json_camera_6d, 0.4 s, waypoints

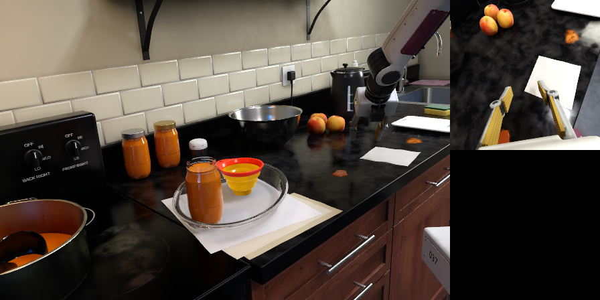R 419 -47 1139, 13 55 82, 99 -2 -14, 60. Camera 409, -7 -95 -30
{"arm": {"position": [0.419, -0.047, 1.139], "rotation": [0.061, -0.832, 0.551, 0.990, -0.022, -0.143], "gripper": 0.060}}

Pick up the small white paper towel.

{"arm": {"position": [0.506, -0.036, 1.171], "rotation": [0.230, -0.827, 0.512, 0.933, 0.038, -0.358], "gripper": 0.060}}
